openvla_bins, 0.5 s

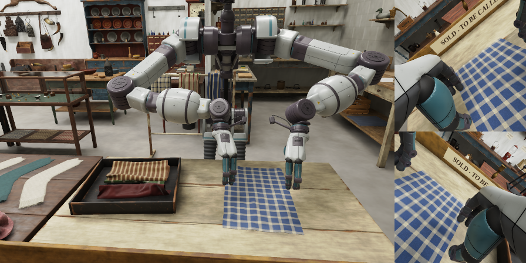R 115 166 997, 0 95 30, 3 30 -95, 55, tips 22 20 153, 30 96 155, 6 96 154. L 339 173 960, 2 93 36, 24 -36 90, 55, tips 21 -20 153, 30 -96 155, 6 -96 154. Base. Camera 1402, -2 -93 -36

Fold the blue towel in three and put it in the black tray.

132 162 106 138 128 127 119 128 128 128 128 128 128 128 128 128 120 161 107 128 128 128 120 128 128 128 128 128 128 128 128 128 128 128 128
